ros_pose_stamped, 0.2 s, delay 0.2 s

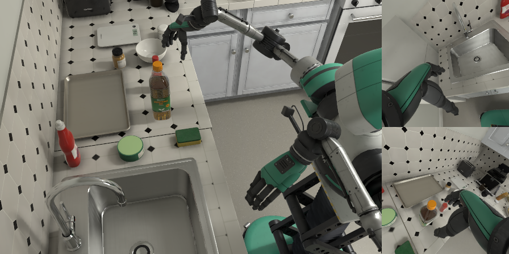R 491 -490 341, 23 13 -96, 51 -86 1, 80, tips 15 -1 124, 21 94 126, 4 94 125, -12 95 122, -28 94 107. L 341 120 337, 0 0 -100, -96 -29 1, 96, tips 15 12 123, 21 -106 124, 4 -106 125, -13 -107 122, -28 -104 102. Camera 628 577 1170, -12 -64 -76, -98 19 -1
right_pose: {position: {x: 0.4905, y: -0.4901, z: 0.3409}, orientation: {x: -0.955, y: -0.265, z: -0.130, w: 0.032}}
right_gripper: {position: 0.0798}
right_thumb: {thumb_x: 0.0147, thumb_y: -0.0008, thumb_z: 0.1245}
right_index: {index_x: 0.0215, index_y: 0.0944, index_z: 0.1256}
right_middle: {middle_x: 0.0036, middle_y: 0.0937, middle_z: 0.1253}
right_ring: {ring_x: -0.0125, ring_y: 0.0947, ring_z: 0.1220}
right_little: {little_x: -0.0277, little_y: 0.0944, little_z: 0.1070}
left_pose: {position: {x: 0.3414, y: 0.1204, z: 0.3370}, orientation: {x: 0.802, y: -0.597, z: 0.000, w: 0.003}}
left_gripper: {position: 0.0960}
left_thumb: {thumb_x: 0.0150, thumb_y: 0.0120, thumb_z: 0.1231}
left_index: {index_x: 0.0211, index_y: -0.1057, index_z: 0.1242}
left_middle: {middle_x: 0.0040, middle_y: -0.1062, middle_z: 0.1253}
left_ring: {ring_x: -0.0126, ring_y: -0.1069, ring_z: 0.1215}
left_little: {little_x: -0.0282, little_y: -0.1044, little_z: 0.1022}

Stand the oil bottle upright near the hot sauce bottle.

right_pose: {position: {x: 0.4741, y: -0.4807, z: 0.3446}, orientation: {x: -0.955, y: -0.266, z: -0.128, w: 0.034}}
right_thumb: {thumb_x: 0.0148, thumb_y: -0.0007, thumb_z: 0.1245}
right_index: {index_x: 0.0214, index_y: 0.0945, index_z: 0.1256}
right_middle: {middle_x: 0.0037, middle_y: 0.0939, middle_z: 0.1253}
right_ring: {ring_x: -0.0124, ring_y: 0.0948, ring_z: 0.1220}
right_little: {little_x: -0.0277, little_y: 0.0953, little_z: 0.1072}
left_pose: {position: {x: 0.3417, y: 0.1203, z: 0.3370}, orientation: {x: 0.802, y: -0.597, z: 0.000, w: 0.003}}
